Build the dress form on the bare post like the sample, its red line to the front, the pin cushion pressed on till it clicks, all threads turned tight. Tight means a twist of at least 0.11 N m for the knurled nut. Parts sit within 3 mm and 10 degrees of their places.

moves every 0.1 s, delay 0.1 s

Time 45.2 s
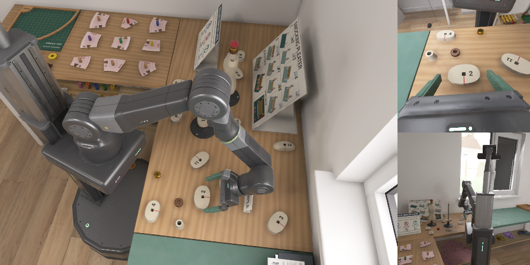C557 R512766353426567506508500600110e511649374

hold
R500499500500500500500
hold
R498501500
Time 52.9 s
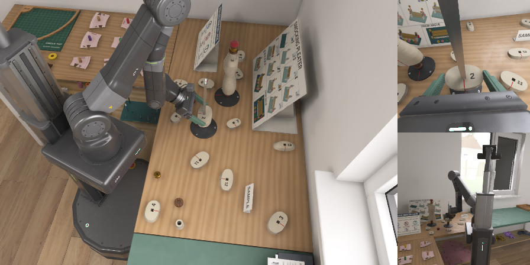C557 R513751433574567490487500401090e483622431

R500500500
hold
R500500500500500500514
hold
hold
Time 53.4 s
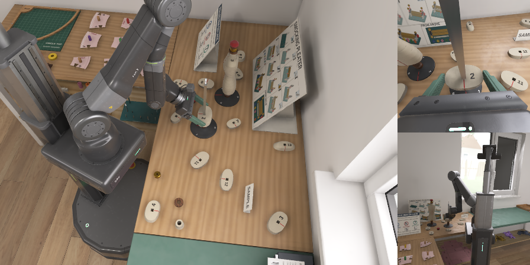C557 R513751433574567490487500401090e484622431

hold
hold
R499499499
R497497499
R490491500
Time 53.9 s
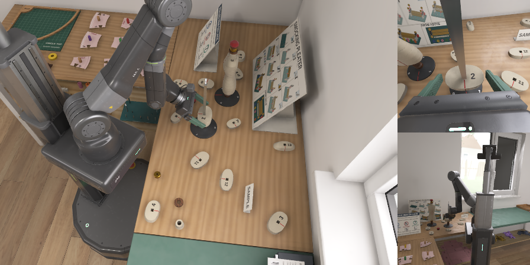C557 R513752433574567490487500401104e484623431

R482484500501501500500
R478485495501505501500
R478489488500511502500
R480493480500518503500
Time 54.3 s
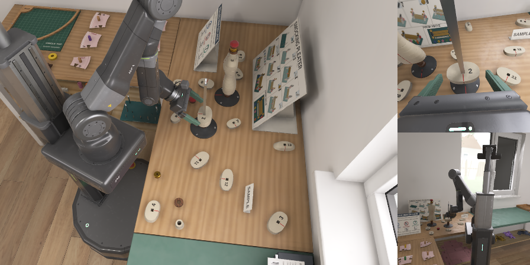C557 R507747432573568489484500401104e476617432

R479497473501524504500
R481499469502529505500
R483499468503532505500
R487498469504533505500
